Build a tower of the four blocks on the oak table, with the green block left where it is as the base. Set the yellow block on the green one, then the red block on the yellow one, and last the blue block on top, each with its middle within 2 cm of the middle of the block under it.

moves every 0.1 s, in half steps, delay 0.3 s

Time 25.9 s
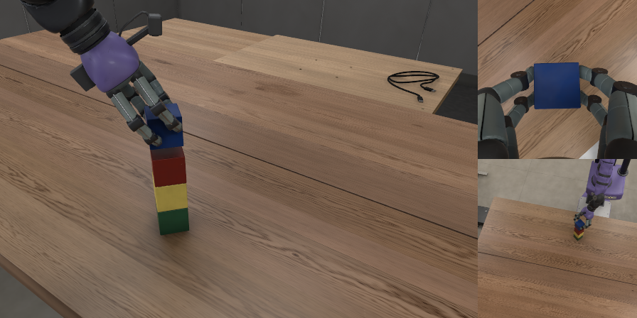C532 R474569388550585514526500404045t518469646i518530646m482530646r482469646e406458333

R497506497
R498502499
R501500498500502500500
R501500498
R501498498
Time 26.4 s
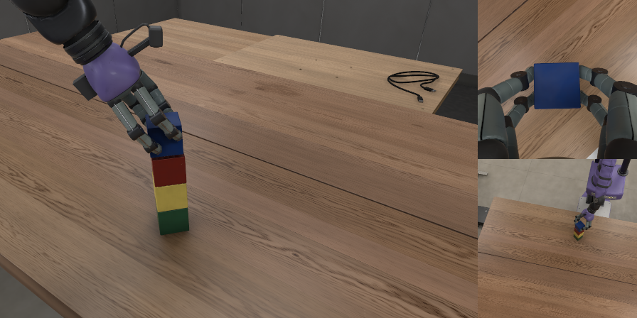C532 R474573389551585513525500403045t518469646i518530646m482530646r482469646e407459337

Rt500513496i500480494m500480494r500521494
R500500500t500505499i500493499m500493499r500507499
Rt500499500i500501500m500501500r500499500
Rt500499500i500501500m500501500r500499500
Rt500498500i500501500m500501500r500498500
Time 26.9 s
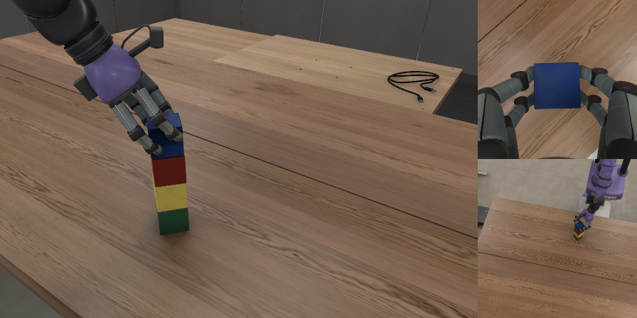C532 R474573389551585513524500403045t518469646i518530646m482530646r482469646e407459337

Rt500498500i500502500m500502500r500498500
Rt500497500i500503500m500503500r500497500
hold
Rt500499500i500503500m500502500
hold
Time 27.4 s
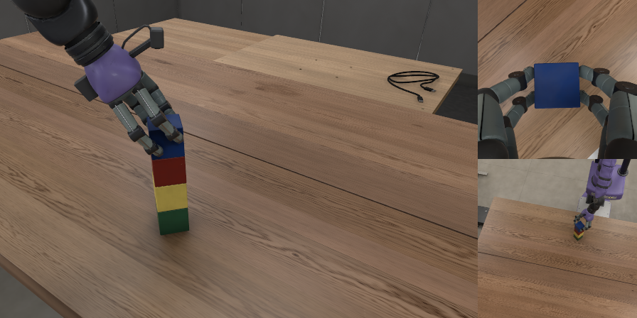C532 R474573389551585513524500403050t518467646i518532647m482533646r482467647e407459337

R497498503t500498500i500503500m500503500r500497500
R494490500t500492500i500508500m500509500r500492500
R493480499t500487500i500513500m500514500r500486500
R487466497t500489500
R480448496r500493500
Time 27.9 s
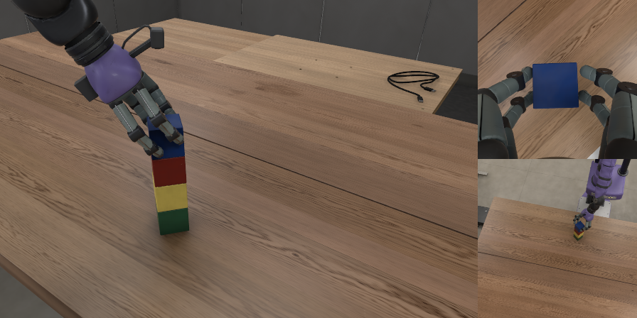C532 R474573389551585513524500403056t518464646i518536646m482536646r482464647e407459337

R465432491i500503500
R455422488
R449426486
R451438487
R464458490
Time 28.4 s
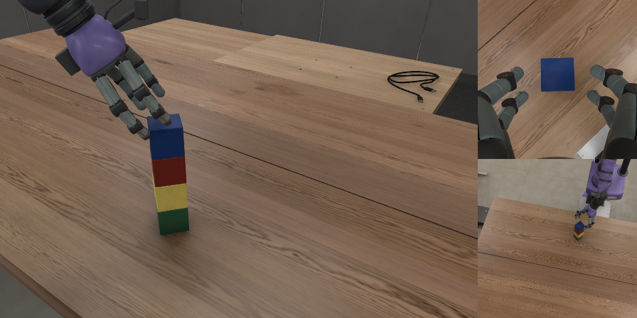C532 R469561388551585513524500403082t518451646i518549647m482549646r482451647e401455327

R477474493
R488488498
hold
R498500499
hold
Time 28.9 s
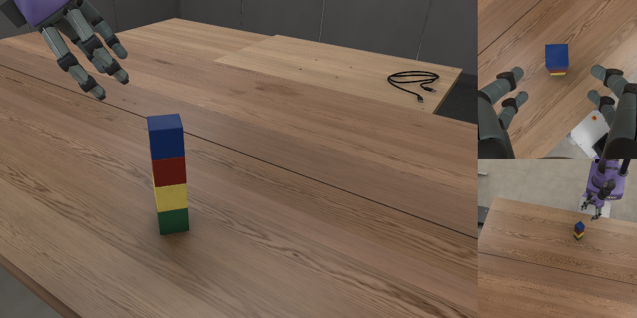C532 R458547385551585513524500403083t518451646i518549647m482549646r482451647e391453313

hold
hold
R503500500
hold
R503500500
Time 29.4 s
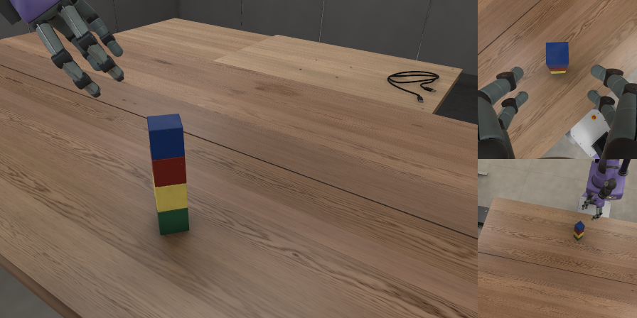C532 R457546385551585513524500403083t518451646i518549647m482549646r482451647e391453313

hold
hold
hold
hold
R497498497
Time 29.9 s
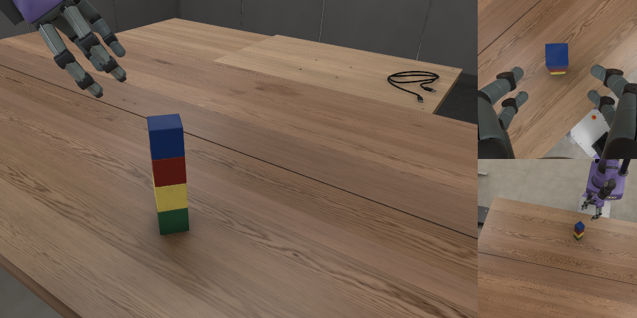C532 R458546385551585513524500403083t518451646i518549647m482549646r482451647e391453313

R497500500
R497500503
hold
hold
hold
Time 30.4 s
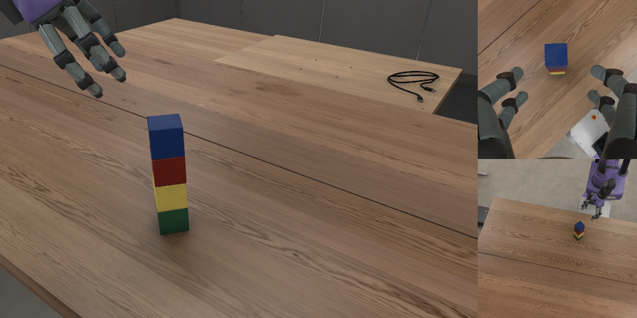C532 R458546385551585513524500403083t518451646i518549647m482549646r482451647e391453313

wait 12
R501500498
R504500498
hold
hold
hold
hold
hold
hold
hold
hold
R497500500
R496500502
hold
hold
hold
hold
hold
hold
hold
hold
hold
R501500498
hold
hold
hold
hold
R500498500
hold
hold
hold
R503500500
hold
hold
hold
hold
hold
R496498499
R497500500
R497500500
hold
hold
hold
hold
hold
hold
hold
hold
R501500498
hold
hold
hold
R498498499
hold
hold
hold
R503500500
hold
hold
hold
hold
hold
hold
hold
hold
R497500500
hold
hold
hold
hold
hold
hold
hold
hold
hold
hold
R500498500
hold
R500500500
hold
hold
R498498499
R503500500
hold
hold
hold
hold
hold
hold
hold
R498498499
hold
hold
R499500502
hold
R499500502
hold
hold
hold
hold
hold
hold
hold
hold
hold
hold
R498500496
hold
hold
R504500501
hold
hold
hold
hold
R500500500
hold
R498498499
done
